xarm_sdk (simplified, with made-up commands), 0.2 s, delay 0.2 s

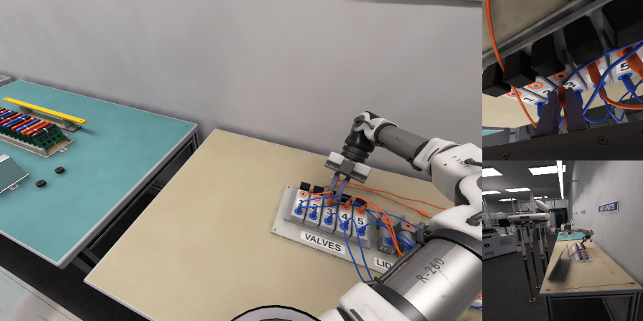R 705 -60 80, -62 16 -77, -25 -97 0, 10. Base. Camera 246 32 592, 67 29 -69, 39 -92 0
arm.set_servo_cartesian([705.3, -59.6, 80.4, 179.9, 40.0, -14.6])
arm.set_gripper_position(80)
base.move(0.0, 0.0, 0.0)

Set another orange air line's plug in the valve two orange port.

arm.set_servo_cartesian([683.0, -59.7, 80.8, 180.0, 40.1, -14.6])
arm.set_gripper_position(1)
base.move(-0.1, 0.0, 0.0)
